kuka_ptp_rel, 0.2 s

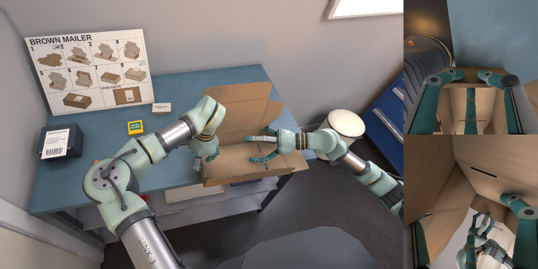R joints 40 37 -44 101 -105 49 46, 561 -51 867, 38 86 -34, -90 43 5, 120, tips 0 -68 147, 59 34 147, -59 34 147. L joints 89 31 -89 94 -129 113 55, 523 150 871, 0 4 -100, 88 47 2, 31, tips 0 24 147, 20 -12 147, -21 -12 147. Torso joints 286. Base. Camera 157 260 1544, 57 -16 -81, -22 -97 4

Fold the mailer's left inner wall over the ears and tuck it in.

R: PTP_REL {A1 0.01, A2 -0.01, A3 0.00, A4 -0.06, A5 0.05, A6 0.01, A7 -0.06}
R: GRIP(141.6)
L: PTP_REL {A1 0.56, A2 -0.82, A3 0.81, A4 -0.14, A5 0.69, A6 0.34, A7 0.55}
L: GRIP(32.0)
